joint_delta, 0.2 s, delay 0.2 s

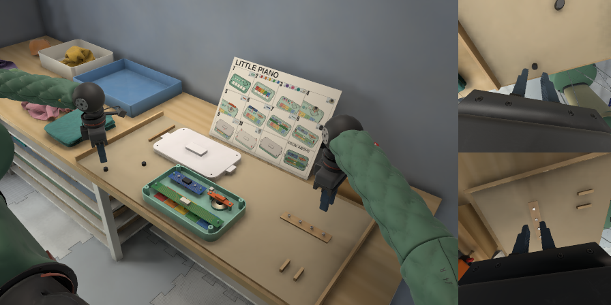R joints 107 58 -101 110 99 -90 -42, 726 -313 131, 0 0 -100, -100 -6 0, 22. L joints 116 79 -113 140 -85 88 34, 488 351 70, 0 0 -100, -45 -89 0, 27. Torso joints 460. Camera 33 -596 802, 60 54 -59, 67 -74 1

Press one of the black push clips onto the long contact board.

L488500496501486491502500
